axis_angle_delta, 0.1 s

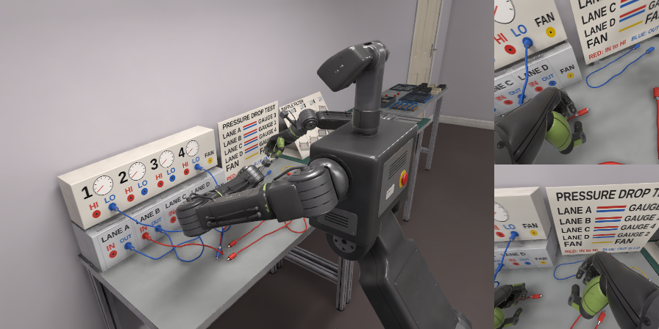R 487 -193 187, 12 58 -81, 94 -33 -10, 4, tips 18 33 106, 18 61 108, 6 43 74, -10 40 67, -21 39 60. L 477 -24 56, 1 -31 -95, -100 -2 0, 8, tips 18 -31 106, 18 -64 107, 7 -44 74, -10 -40 66, -21 -39 60. Base. Camera -299 785 738, 62 -66 -42, -75 -66 -6

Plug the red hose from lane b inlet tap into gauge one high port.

right position: 0.0 0.0 -0.1; rotation: -0.98 0.11 0.17 0.1; thumb: 0.0 0.0 0.0; index: 0.0 0.0 0.0; middle: 0.0 0.0 0.0; ring: 0.0 0.0 0.0; little: 0.0 0.0 0.0
left position: 1.9 0.6 -2.6; rotation: 0.99 -0.16 0.05 0.5; gripper: 0.4; thumb: 0.0 -0.3 -0.1; index: 0.1 0.4 -0.2; middle: 0.0 0.0 -0.1; ring: 0.0 -0.1 -0.1; little: 0.0 0.0 -0.1
